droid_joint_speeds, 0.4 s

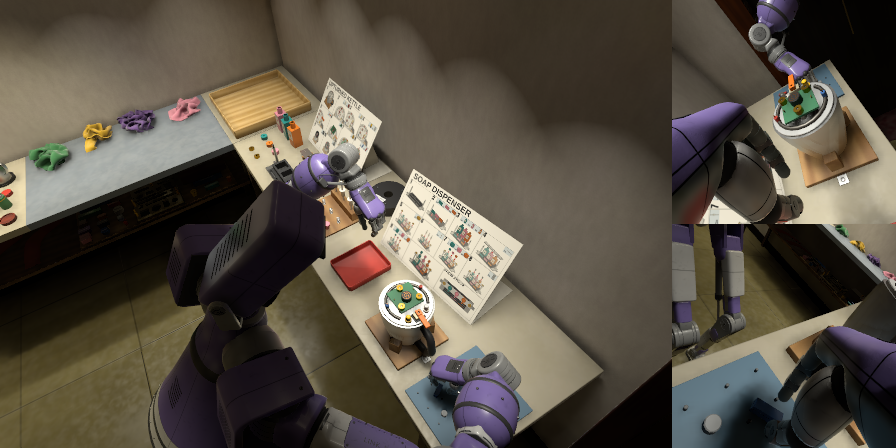R joints 97 55 -92 84 120 -75 -98, 446 -233 45, 0 0 -100, -45 89 0, 11, tips 15 28 124, 15 66 125, 7 44 74, -10 40 66. L joints 82 43 -29 100 93 -99 -33, 483 173 260, 0 0 -100, -17 98 0, 10, tips 15 -29 124, 16 -65 125, 7 -43 74, -10 -41 65. Torso joints 436. Base. Camera 109 -510 1151, 25 63 -74, 87 -48 -11

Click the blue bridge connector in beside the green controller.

[-0.04, -0.02, 0.00, 0.01, -0.02, 0.05, 0.00, 0.92, 0.003, 0.011, -0.001, 0.000, -0.009, -0.001, 0.000, -0.001, -0.003, 0.000, 0.000, 0.000, 0.00, 0.00, 0.00, 0.00, 0.00, 0.00, 0.00, 0.90, 0.000, 0.000, 0.000, 0.000, 0.000, 0.000, 0.000, 0.000, 0.000, 0.000, 0.000, 0.000, 0.000, 0.000, 0.000, 0.000]
